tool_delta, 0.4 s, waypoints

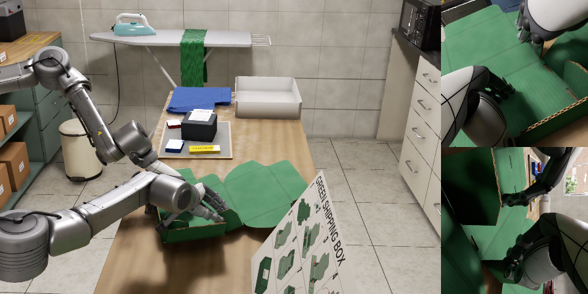R 2 730 1067, 71 69 17, -23 1 97, 0, tips 17 42 134, 26 55 135, 6 55 135, -12 54 131. L -141 764 1147, -5 96 -28, -97 -11 -19, 103, tips 9 7 133, 25 -112 135, 6 -112 135, -12 -112 132. Base. Camera 792, 0 44 90, 100 -1 0

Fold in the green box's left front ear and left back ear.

R514501490499488501501t505535481i494481491m500493496r501494498 L492502519492501498498t501498501m498501501r495492499 B500500500
